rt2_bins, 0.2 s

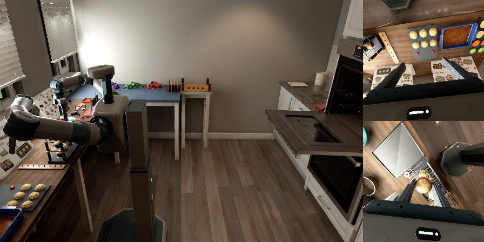R 487 -296 257, 1 0 -100, -70 72 -1, 54. L 479 271 356, 33 -1 -94, 1 100 -1, 126. Base. Camera -367 1487 1057, -1 -91 -42, -100 1 1

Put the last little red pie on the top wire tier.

0 128 128 128 128 128 128 151 128 128 128 128 128 128 3 128 128 128
